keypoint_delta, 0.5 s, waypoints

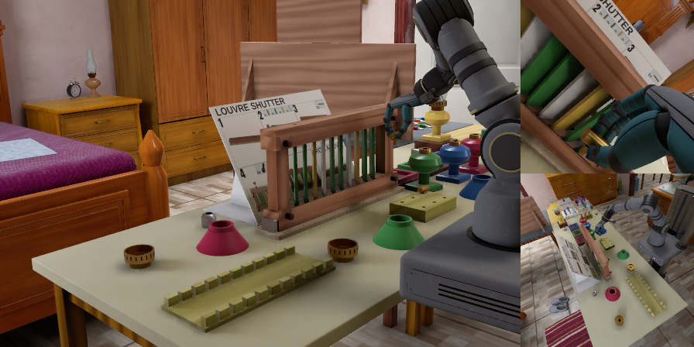R 324 283 1450, -14 98 14, -69 -20 69, 10, tips 13 27 104, 21 48 105, 5 50 105. Base. Camera 479, -1 25 97, 100 3 0

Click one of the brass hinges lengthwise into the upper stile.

R472399578496499502510504488t501512496i499492497m500494497 B500500500
